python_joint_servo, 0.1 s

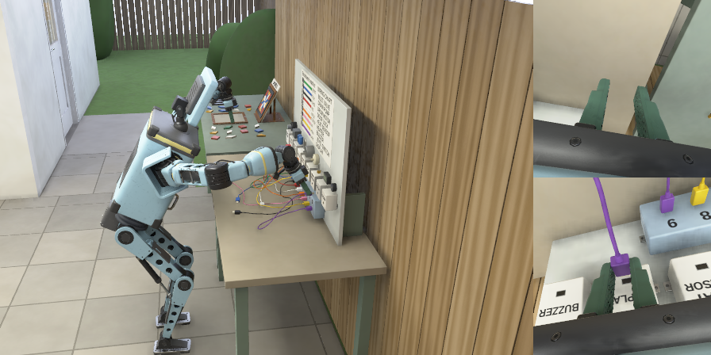R joints 143 54 -107 83 -91 68 -151, 661 -390 181, 50 0 -86, -1 100 0, 19. L joints 150 81 -84 112 -78 111 -147, 404 445 253, 20 0 -98, 0 100 0, 30. Torso joints 377. Base. Camera 185 -2397 1160, 13 90 -41, 99 -14 0
right.servo_j([2.500, 0.948, -1.859, 1.455, -1.594, 1.190, -2.628])
right.gripper.move(0.019)
left.servo_j([2.614, 1.415, -1.474, 1.953, -1.354, 1.942, -2.562])
left.gripper.move(0.030)
torso.move(0.377)
base.move(0.000, 0.000, 0.000)

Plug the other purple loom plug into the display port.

right.servo_j([2.483, 0.915, -1.852, 1.394, -1.584, 1.184, -2.656])
right.gripper.move(0.000)
left.servo_j([2.614, 1.415, -1.474, 1.952, -1.354, 1.942, -2.563])
